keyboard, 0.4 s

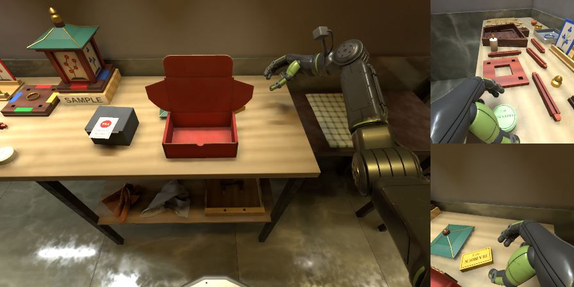R 180 391 590, -70 71 -5, -7 0 100, 52, tips 15 13 124, 24 80 125, 6 80 125, -10 40 66, -21 39 60. L -751 492 402, -10 83 54, 98 -1 19, 83, tips 15 2 124, 24 -96 126, 6 -96 125, -10 -40 66, -22 -39 60. Base. Head 0 50. Camera 539, 0 77 64, 100 0 0

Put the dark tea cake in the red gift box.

R> x1 L> a2 f24 x1
